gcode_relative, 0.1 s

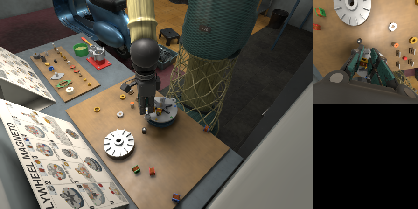R 717 -37 129, 2 1 -100, -75 -66 -2, 21. Base. Camera 1115 207 655, -60 -30 -74, -48 88 3

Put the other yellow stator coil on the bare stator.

G91 G1 X-5.9 Y-10.6 Z-8.3 A-0.2 B0.0 C-0.2 S0.2
